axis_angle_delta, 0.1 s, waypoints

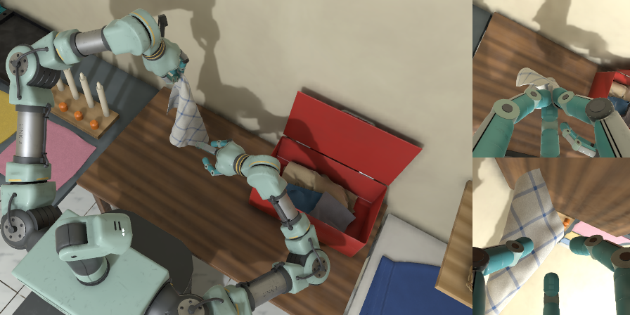R 487 -2 197, 21 81 -54, -97 25 0, 44, tips 0 -30 146, 27 15 146, -26 15 146. L 544 137 393, 46 -8 -88, 72 -55 43, 0, tips 0 9 148, 5 -4 147, -5 -5 148. Base. Camera -84 -304 1232, 49 18 -85, 49 -87 10

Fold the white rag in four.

right position: -0.3 0.0 0.2; rotation: -0.07 0.03 -1.00 1.4; gripper: 4.5; thumb: 0.0 0.0 0.0; index: 0.0 0.0 0.0; middle: -0.1 0.0 0.0
left position: 0.1 -0.1 0.0; rotation: -0.42 0.14 0.90 15.6; gripper: 1.9; thumb: 0.0 -2.1 -1.2; index: -2.1 1.3 -1.6; middle: 2.4 1.6 -1.8
base: 0.0 0.0 0.0
